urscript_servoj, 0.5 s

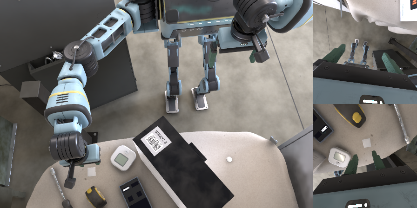R joints 132 45 -92 48 92 -99 1, 631 -480 71, 0 0 -100, 3 -100 0, 42. L joints 160 7 -86 74 127 -107 74, 433 -6 293, 0 0 -100, 0 -100 0, 110. Torso joints 352. Camera 828 -241 919, -41 1 -91, 10 99 -4
servoj([2.3088, 0.7833, -1.6135, 0.8367, 1.6059, -1.7340, 0.0248]) # right
rq_move(158) # right
servoj([2.7991, 0.1257, -1.5007, 1.2937, 2.2093, -1.8755, 1.2949]) # left
rq_move(0) # left
set_torso([0.352])

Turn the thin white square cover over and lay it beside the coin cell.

servoj([2.2629, 0.7618, -1.6071, 0.7889, 1.5940, -1.6886, -0.0020]) # right
